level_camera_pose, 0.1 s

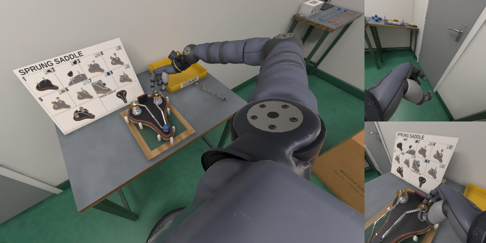R -118 490 540, -33 82 -47, -82 0 58, 12, tips 14 28 124, 15 66 126, 6 43 74, -10 40 66, -22 39 59. L -566 486 6, -32 67 67, 90 0 43, 19, tips 15 -23 125, 15 -70 125, 7 -44 74, -10 -41 66, -21 -39 60. Base. Head -50 53. Camera 1417, 0 80 59, 100 0 0
R471622385467582453418500558012t500500500i500500500m500500500r500500500l500500500 L358622252468567567590500543019t500500500i500500500m500500500r500500500l500500500 B500500500 E500500

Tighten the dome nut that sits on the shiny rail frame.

R471623385474582449411500545012t500499499 Lt500499500i499500500 E501500
